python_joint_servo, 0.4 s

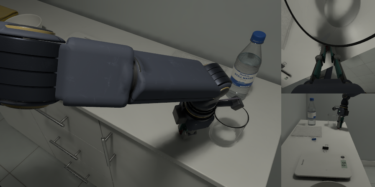R joints 42 78 54 74 -50 57 12, 615 -69 826, -1 24 -97, 3 -97 -24, 14. Camera 435 -396 1329, 13 68 -72, 98 -20 -1
arm.servo_j([0.736, 1.357, 0.948, 1.293, -0.874, 0.995, 0.203])
arm.gripper.move(0.014)

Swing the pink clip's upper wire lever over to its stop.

arm.servo_j([0.747, 1.359, 0.948, 1.286, -0.869, 0.997, 0.184])
